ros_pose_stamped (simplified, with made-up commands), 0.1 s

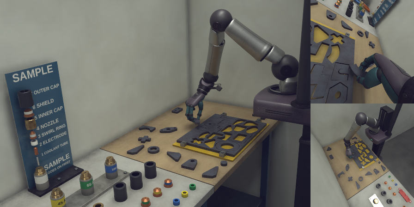R 479 79 61, 0 2 -100, 41 91 1, 21, tips 15 29 124, 23 64 126, 7 65 125, -10 42 56, -22 42 51. Base. Camera -361 1495 723, 58 -75 -33, -80 -59 -6
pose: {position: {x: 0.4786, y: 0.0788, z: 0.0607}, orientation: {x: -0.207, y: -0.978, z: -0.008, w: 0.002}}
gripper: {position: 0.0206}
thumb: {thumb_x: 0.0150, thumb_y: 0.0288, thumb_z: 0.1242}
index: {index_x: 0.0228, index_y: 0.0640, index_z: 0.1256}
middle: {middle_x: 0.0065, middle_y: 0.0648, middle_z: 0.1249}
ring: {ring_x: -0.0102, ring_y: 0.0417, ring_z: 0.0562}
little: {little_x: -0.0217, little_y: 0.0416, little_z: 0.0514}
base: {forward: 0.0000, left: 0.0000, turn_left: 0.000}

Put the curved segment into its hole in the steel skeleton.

pose: {position: {x: 0.4647, y: 0.0902, z: 0.0609}, orientation: {x: -0.060, y: -0.998, z: -0.007, w: 0.004}}
gripper: {position: 0.0057}
thumb: {thumb_x: 0.0189, thumb_y: 0.0611, thumb_z: 0.1106}
index: {index_x: 0.0210, index_y: 0.0453, index_z: 0.1189}
middle: {middle_x: 0.0054, middle_y: 0.0485, middle_z: 0.1178}
ring: {ring_x: -0.0101, ring_y: 0.0435, ring_z: 0.0554}
little: {little_x: -0.0212, little_y: 0.0412, little_z: 0.0517}
base: {forward: 0.0001, left: -0.0001, turn_left: 0.000}
